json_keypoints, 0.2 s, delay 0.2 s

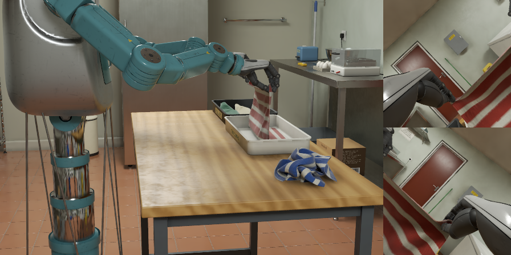R 635 -135 195, 53 11 -84, 83 15 54, 0, tips 13 45 122, 17 54 125, 4 54 124. L 632 142 195, 54 -5 -84, -84 6 -54, 0, tips 9 -51 121, 20 -39 121, 4 -56 128. Base. Camera 177 -1777 437, 12 97 -21, 99 -13 -1
{"right": {"points": [571.8, -148.4, 295.9, 626.5, -136.3, 189.4, 643.1, -133.3, 200.1], "thumb": [13.4, 44.9, 121.7], "index": [17.0, 54.1, 124.8], "middle": [4.2, 54.3, 123.9]}, "left": {"points": [567.3, 148.2, 295.9, 623.3, 142.9, 189.4, 640.1, 141.8, 200.2], "thumb": [9.1, -51.3, 120.9], "index": [20.2, -39.3, 121.4], "middle": [3.9, -55.7, 127.9]}, "base": [0.0, 0.0, 0.000]}

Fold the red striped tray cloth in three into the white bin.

{"right": {"points": [560.1, -148.2, 284.5, 614.7, -136.6, 177.8, 631.7, -133.7, 188.8], "thumb": [18.1, 63.3, 112.6], "index": [19.8, 36.6, 117.0], "middle": [4.6, 49.2, 121.4]}, "left": {"points": [558.6, 148.2, 284.5, 614.0, 142.8, 177.7, 630.9, 141.6, 188.4], "thumb": [17.6, -70.0, 111.6], "index": [18.7, -31.1, 116.9], "middle": [4.8, -41.6, 120.3]}}
